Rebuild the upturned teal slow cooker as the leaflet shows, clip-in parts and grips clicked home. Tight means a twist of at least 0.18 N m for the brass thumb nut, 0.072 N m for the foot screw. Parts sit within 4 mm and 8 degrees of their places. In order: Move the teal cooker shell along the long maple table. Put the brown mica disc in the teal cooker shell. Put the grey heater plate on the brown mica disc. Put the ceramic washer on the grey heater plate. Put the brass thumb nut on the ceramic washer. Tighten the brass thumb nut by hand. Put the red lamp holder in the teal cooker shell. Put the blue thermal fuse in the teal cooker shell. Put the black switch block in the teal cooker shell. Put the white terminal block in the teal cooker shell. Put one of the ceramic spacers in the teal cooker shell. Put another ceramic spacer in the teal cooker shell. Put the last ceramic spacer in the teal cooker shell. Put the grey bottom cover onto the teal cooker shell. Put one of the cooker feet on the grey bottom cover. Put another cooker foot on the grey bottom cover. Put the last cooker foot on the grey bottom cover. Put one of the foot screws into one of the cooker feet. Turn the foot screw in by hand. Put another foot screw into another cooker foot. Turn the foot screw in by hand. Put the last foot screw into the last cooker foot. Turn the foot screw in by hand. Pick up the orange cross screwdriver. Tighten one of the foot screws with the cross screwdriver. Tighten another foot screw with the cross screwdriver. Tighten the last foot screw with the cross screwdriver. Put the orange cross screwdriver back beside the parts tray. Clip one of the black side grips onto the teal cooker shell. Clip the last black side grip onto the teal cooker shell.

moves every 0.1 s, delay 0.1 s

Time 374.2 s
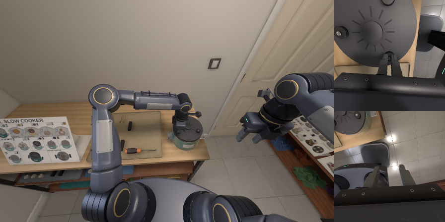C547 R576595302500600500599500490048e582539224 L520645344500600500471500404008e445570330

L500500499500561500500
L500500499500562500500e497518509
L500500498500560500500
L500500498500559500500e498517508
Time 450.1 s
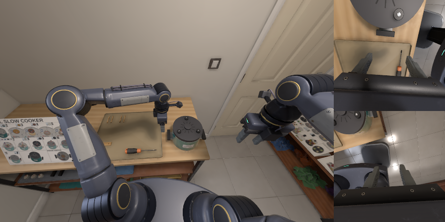C547 R576595302500600500599500489048e583540223 L494631346500600500503500400081e423560315

L468476479
L475482484
L484489489
L491493494
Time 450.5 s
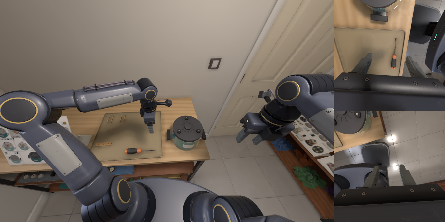C547 R576595302500600500599500489048e583540224 L481621338500600500503500400081e415552299

L496497497
hold
hold
hold
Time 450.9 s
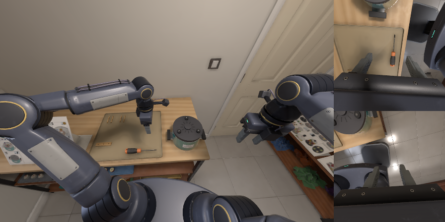C547 R576595302500600500599500489048e583540224 L479620336500600500503500400081e413550295

hold
hold
hold
hold
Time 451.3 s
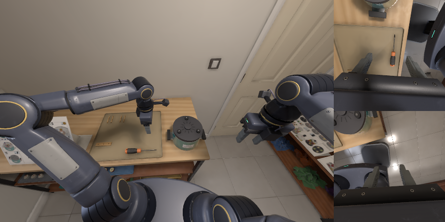C547 R576595302500600500599500489048e583540223 L479620336500600500503500400081e414550295

hold
hold
hold
hold
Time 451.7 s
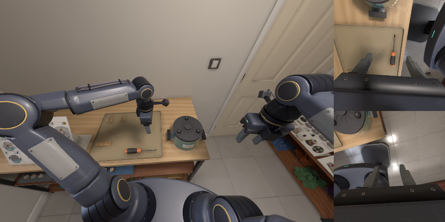C547 R576595302500600500599500489048e583540223 L479620336500600500503500400081e414550295

done
